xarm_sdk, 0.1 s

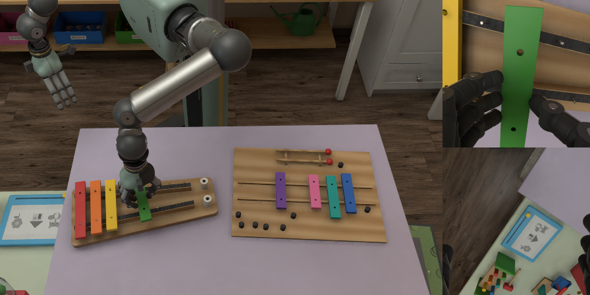R 484 40 204, 0 0 -100, 0 100 0, 126, tips 0 -75 145, 23 74 147, 0 74 147, -23 74 147. L 467 475 104, 3 -1 -100, -92 39 -3, 25, tips 0 22 144, 23 -21 146, 0 -21 146, -23 -21 147. Base. Camera 734 1154 1210, -39 -48 -79, -78 63 1
right.set_servo_cartesian([483.7, 39.8, 204.3, -179.9, -0.1, 180.0])
right.set_gripper_position(850)
right.move_thumb(0.0, -75.3, 145.1)
right.move_index(23.0, 73.6, 146.7)
right.move_middle(0.0, 73.6, 146.7)
right.move_ring(-23.0, 73.6, 146.7)
left.set_servo_cartesian([466.6, 475.2, 104.3, -178.1, 0.2, -113.1])
left.set_gripper_position(170)
left.move_thumb(0.0, 21.7, 144.3)
left.move_index(23.0, -21.3, 146.3)
left.move_middle(0.0, -21.1, 146.2)
left.move_ring(-23.0, -21.1, 146.5)
base.move(0.0, 0.0, 0.0)

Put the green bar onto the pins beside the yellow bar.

right.set_servo_cartesian([483.5, 40.0, 204.3, -179.8, -0.1, 180.0])
left.set_servo_cartesian([495.6, 446.4, 100.3, -177.7, 0.1, -118.0])
left.set_gripper_position(71)
left.move_thumb(0.0, 9.4, 140.5)
left.move_index(23.0, -14.8, 144.6)
left.move_middle(0.0, -14.7, 144.4)
left.move_ring(-23.0, -14.5, 144.7)
base.move(0.1, -0.1, 0.0)
